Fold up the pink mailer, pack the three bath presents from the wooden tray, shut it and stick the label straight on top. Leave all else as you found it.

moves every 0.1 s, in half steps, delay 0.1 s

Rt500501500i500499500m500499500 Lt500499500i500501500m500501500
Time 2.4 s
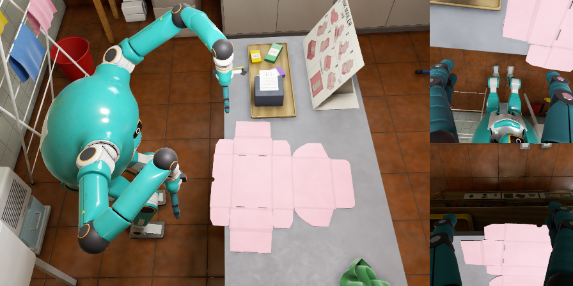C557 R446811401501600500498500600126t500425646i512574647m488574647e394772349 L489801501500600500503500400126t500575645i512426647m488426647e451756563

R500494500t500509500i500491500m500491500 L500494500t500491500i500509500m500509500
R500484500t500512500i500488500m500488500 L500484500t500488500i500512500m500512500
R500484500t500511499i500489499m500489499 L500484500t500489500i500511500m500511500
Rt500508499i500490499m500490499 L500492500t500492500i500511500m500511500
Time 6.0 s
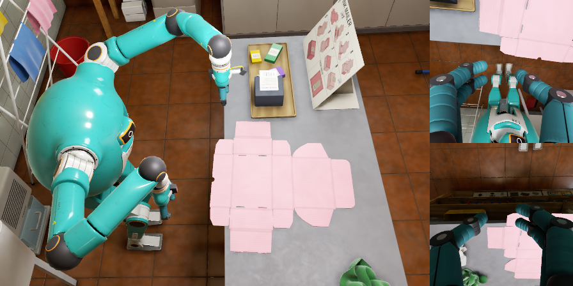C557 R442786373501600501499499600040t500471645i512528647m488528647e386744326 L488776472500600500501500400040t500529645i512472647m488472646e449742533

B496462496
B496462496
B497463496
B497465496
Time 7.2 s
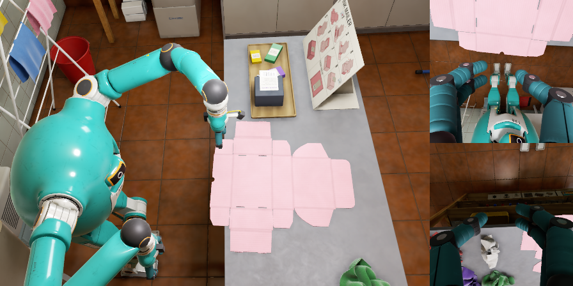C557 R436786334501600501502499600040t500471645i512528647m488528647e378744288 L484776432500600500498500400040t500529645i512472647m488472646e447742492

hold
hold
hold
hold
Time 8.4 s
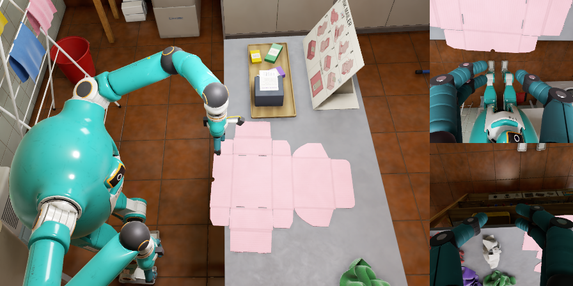C557 R436786334501600501502499600040t500471645i512528647m488528647e378744287 L482779425494599486494486401040t500529645i512472647m488472646e448745492

L482512448466510512500
L478512439459510515500e508530508
L479504437455508516500e504528516
L477494435451506517500e504532516
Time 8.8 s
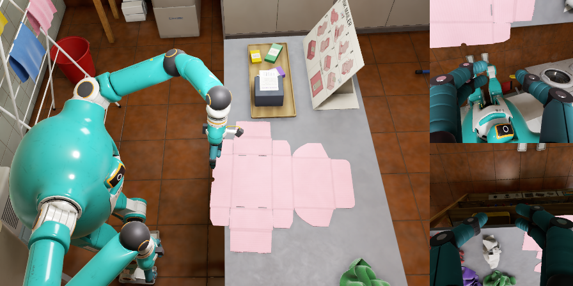C557 R436786334501600501502499600040t500471645i512528647m488528647e378744287 L478780413484591463490461409040t500529645i512472647m488472646e449750494

L476484432446504520500e504540517
L480472431441500520500e504542517
L487462435438496524500e501548521
L496448443436490525500e501550521
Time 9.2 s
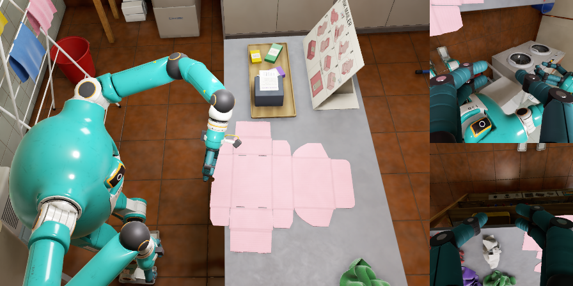C557 R436786334501600501502499600040t500471645i512528647m488528647e378744287 L473774397471565429499426433040t500529645i512472647m488472646e450759498

L507436454434484527500e498554524
L522432468433478529500e496558526
L541428483433472531500e494558525
L560430500436466536500e491560527
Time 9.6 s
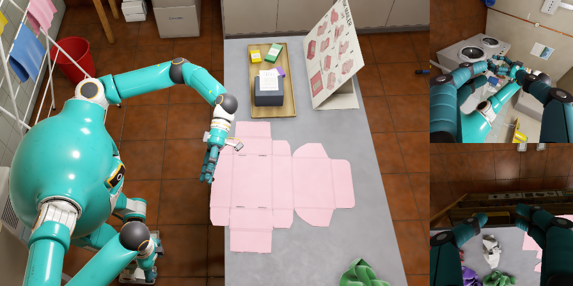C557 R436786334501600501502499600040t500471645i512528647m488528647e378743287 L477759389476518405524406476040t500529645i512472647m488472646e449770502

L580438520438458540500e489560526
L598454539444454542500e485560527
L610474556452450546500e483560527
L618500571459448550500e481562526
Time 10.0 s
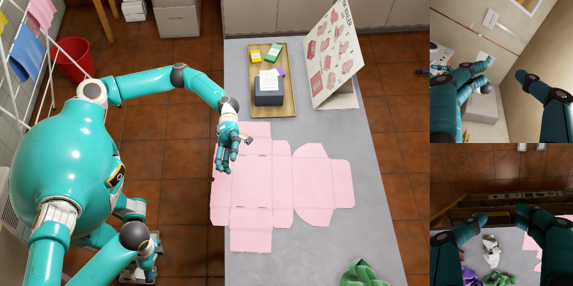C557 R436786334501600501502499600040t500471645i512528647m488528647e378744287 L498747396510475404551418526040t500529645i512472647m488472646e447782508

L623526586464446553500e477558525
L622552596471444557500e475552525
L613576602479446561500
L604600606487448563500e478540523
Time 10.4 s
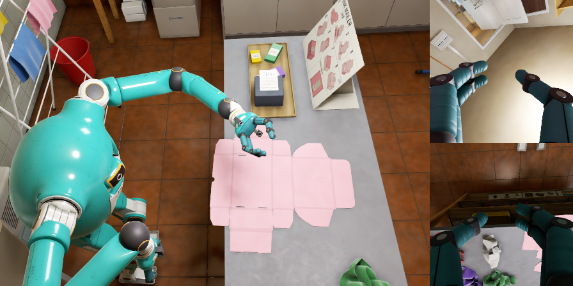C557 R436786334501600501502499600040t500471645i512528647m488528647e378744287 L525757416557471423561452563040t500529645i512472647m488472646e442793514

L590610609492450564500e480530522
L576620609498454565500e483520520
L558620607503460565500e485508519
L540614603505464563500e490498516
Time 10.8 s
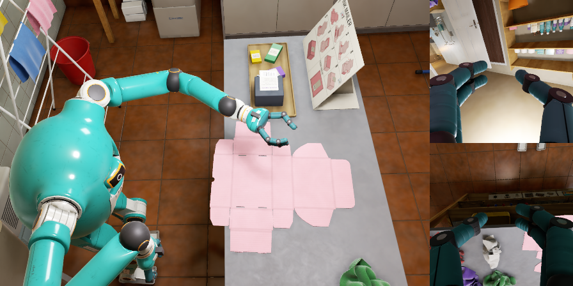C557 R436786334501600501502499600040t500471645i512528647m488528647e378744287 L543783440585504448551481584040t500529645i512472647m488472646e438797518

L526606601505466563500e494490515
L511598596505468561500e499484514
L498580590506472557500e501478513
L488566583505476555500
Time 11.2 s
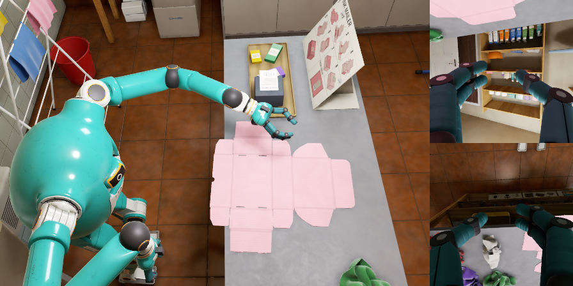C557 R436786334501600501502499600040t500471645i512528647m488528647e378744287 L546805461584544469536497593040t500529645i512472647m488472646e437794522

L479552577503480552500
L471542565503482548500
L470530556502484542500
L468522548501488537500
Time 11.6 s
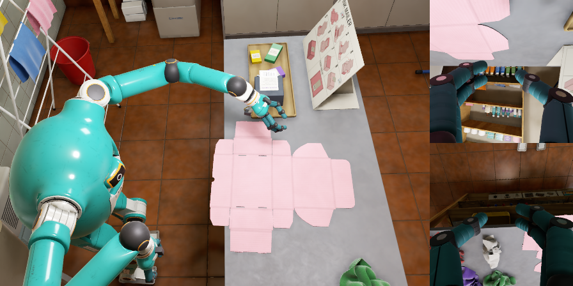C557 R436786334501600501502499600040t500471645i512528647m488528647e378744287 L540815476567572481522506597040t500529645i512472647m488472646e437789524

L467516541500490533500
L471508534499492529500
L475504527498494524500
L479504519500496518500
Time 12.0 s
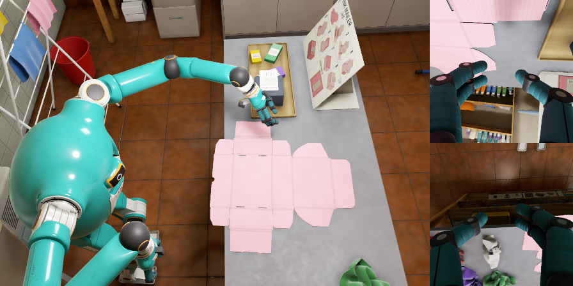C557 R436786334501600501502499600040t500471645i512528647m488528647e378744287 L533818484551584484514510598040t500529645i512472647m488472646e438785525

L484502515501498513500
L490500508500498508500
L495500503
hold
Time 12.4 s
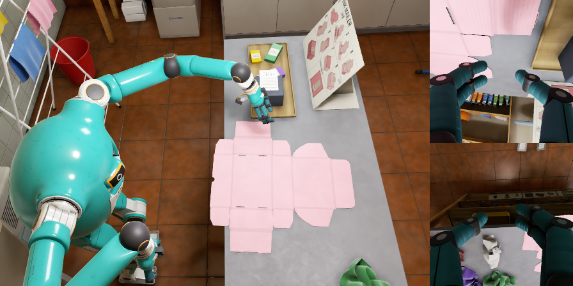C557 R436786334501600501502499600040t500471645i512528647m488528647e378744287 L530818486546588484512511599040t500529645i512472647m488472646e438784525

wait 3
R501502502504498499500
R504502507509498498500
R506504510515496498500 L500500500
R511504513521494497500
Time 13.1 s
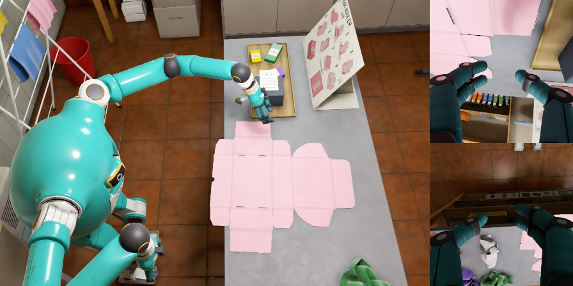C557 R437787335502600507500493600040t500471645i512528647m488528647e377745286 L530818486546588484512511599040t500529645i512472647m488472646e438784525

R514504518528494495500
R517504523533494490500
R522500526538492487500
R530494528544492482500e483538485
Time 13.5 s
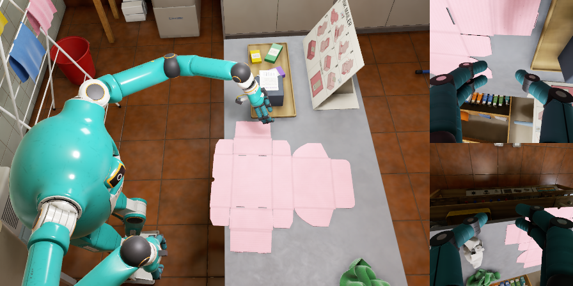C557 R441787340508595530493470595040t500471645i512528647m488528647e374749284 L530818486546588484512511599040t500529645i512472647m488472646e438784525

R538490528548492479500e485548484 Le500492502
R547482528554494474500e485554484 L500500500
R554476524557498469500e485556486
R561472519558502465500e487566486
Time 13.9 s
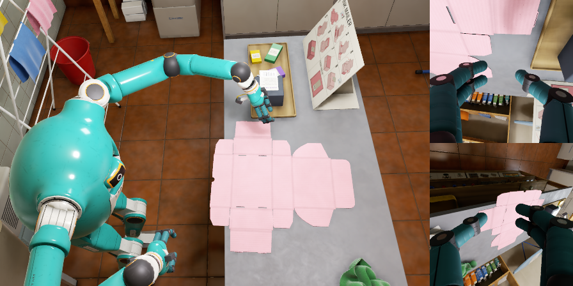C557 R451783347522574564481439577040t500471645i512528647m488528647e371760281 L530818486546588484512511599040t500529645i512472647m488472646e437784525

R571462512560508459500e492568490
R581462499560514457500e498576493 Le500500500
R590462485558522457500e505584497
R597470475556530458500e514586503
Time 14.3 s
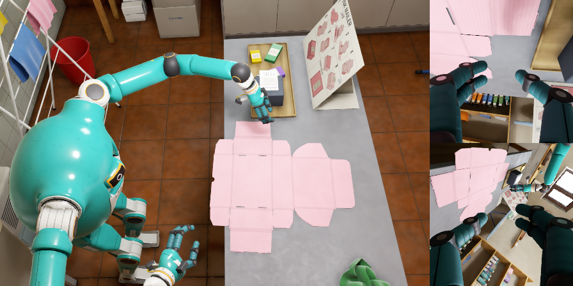C557 R469774347546531583464421549040t500471645i512528647m488528647e371775280 L530818486546587484512511599040t500529645i512472647m488472646e438784525

R602484463552536464500e520588509
R607496459547542466500e529584515
R611516461540546473500e540586522
R612516474529548476500e553574528
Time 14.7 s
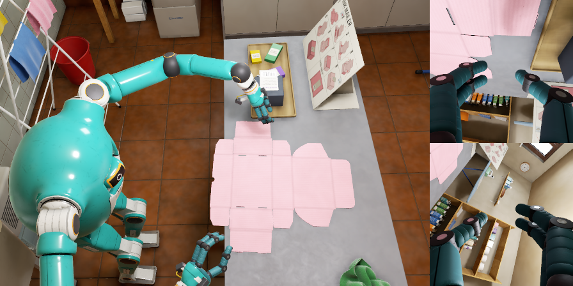C557 R492772338571489570455417533040t500471645i512528647m488528647e378793283 L530818486546588484512511599040t500529645i512472647m488472646e437783525

R605512493514548479500e564562532
R596504513500544482500e569548536
R585496531491540485500
R577498546483536492500e576522542
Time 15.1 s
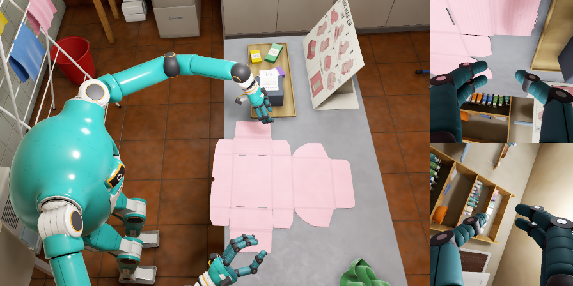C557 R513773339586476544455423545040t500471645i512528647m488528647e393803290 L530818486546587484512511599040t500529645i512472647m488472646e437783525

R573506561478532499500e580516544
R567514578470526505500e583508549
R557516593463520509500e582500551
R546518598460514513500e578490552
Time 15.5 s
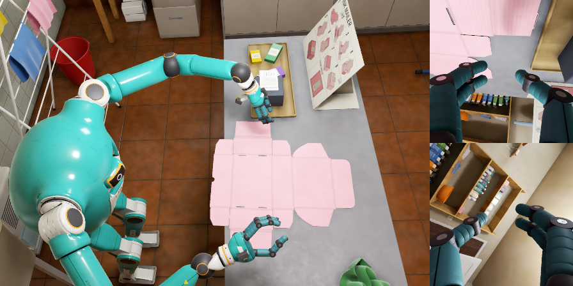C557 R528776354594485531468434567040t500471645i512528647m488528647e411806300 L530818486546588484512511599040t500529645i512472647m488472646e437783525

R537528600456510520500e576482552
R532540586454506528500e568472550
R528560561455506538500e557468543
R519574530460506546500e547464534
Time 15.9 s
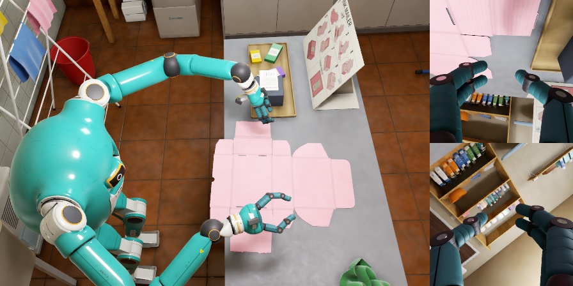C557 R536785371596514525484454587040t500471645i512528647m488528647e425801311 L530818486546587484512511599040t500529645i512472647m488472646e437783525

R511586507467504551500e537466526
R500578494473502551500e528466519
R488572489475500551500e525468516
R478564488478498548500
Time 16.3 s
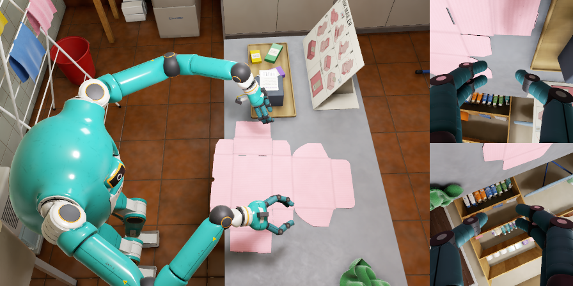C557 R536804371583553516500470596040t500471645i512528647m488528647e432794316 L530818486546588484512511599040t500529645i512472647m488472646e437783525

R474554489481496545500
R471540491484496539500
R468534494487494536500
R470528497488492530500
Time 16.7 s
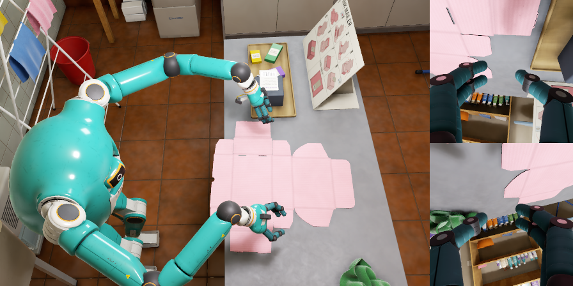C557 R529814369563577511504483598040t500471645i512528647m488528647e435789318 L530818486546588484512511599040t500529645i512472647m488472646e437783525

R474520498491492527500
R478514499493494521500
R482508498496496516500
R486506497497496512500
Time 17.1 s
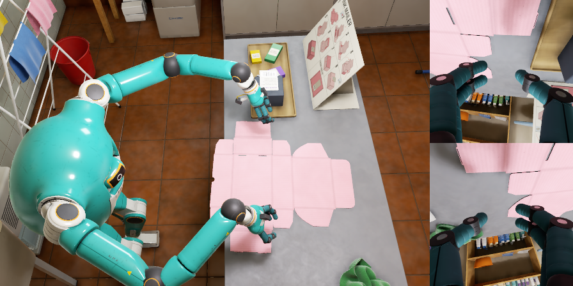C557 R523818368550586510502488599040t500471645i512528647m488528647e437787320 L530818486546588484512511599040t500529645i512472647m488472646e437783525

R494502499
hold
hold
R525528500 L525528500
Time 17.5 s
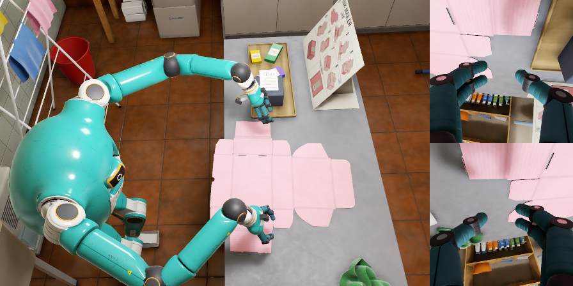C557 R522818368547588510501488599040t500471645i512528647m488528647e437787320 L530818486546588484512511599040t500529645i512472647m488472646e437783525

R548556499 L548556499
R549578500500502502500 L552578498500500502500
R537572501 L539574499
R518548500 L518548500
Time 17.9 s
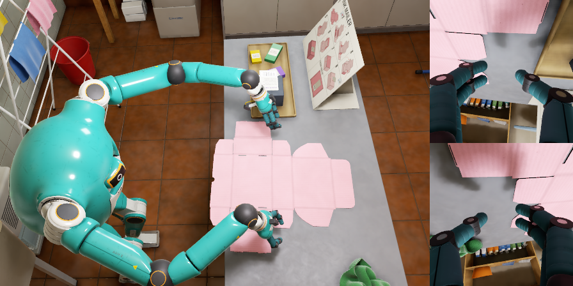C557 R532834368546588509502489599040t500471645i512528647m488528647e440792327 L540834486544588484512512599040t500529645i512472647m488472646e442788516

hold
L500498500
hold
R500504498 L500506500
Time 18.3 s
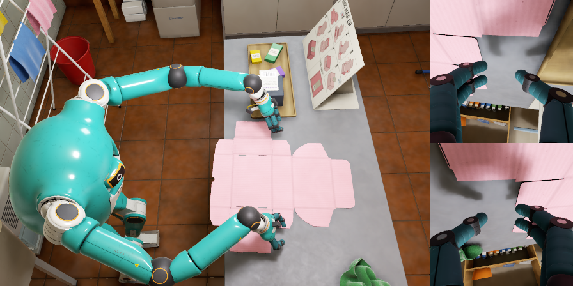C557 R532834368547588509502489599040t500471645i512528647m488528647e440793328 L540834486545588484512511599040t500529645i512472647m488472646e442789515

R498522491e494502492 L497524503
R496540484 L496542507
R494542484 L494546507500502500500
R494536490 L493538504
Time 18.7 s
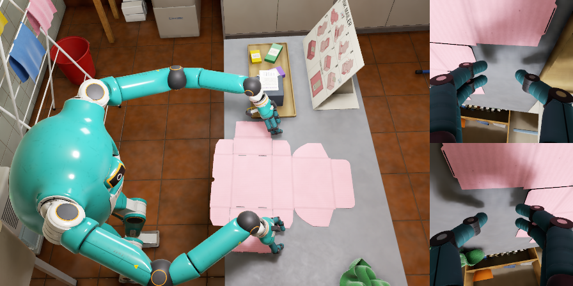C557 R531841365547588509502489599040t500471645i512528647m488528647e438795326 L539842487545588484513511599040t500529645i512472647m488472646e441792515

R489520495 L489522503
R482512500 L479514501
R474512498 L463514499500496502500
R468510496501498502500t500498501 L447514497500494502500t500502501
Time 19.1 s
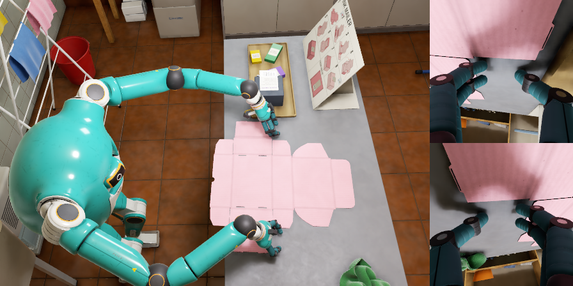C557 R528842365548587509501489599038t500473645i512528647m488528647e436796323 L536843487546587485512511599039t500528645i512472647m488472646e438794520

R467510490501494502500 L440514493499494504500
R469510484501492502500 L438514491499492504500
R473510483500492502500t500496501 L443514488499492504500
R475510485500494502500t500495501 L447514489499492504500t500502501
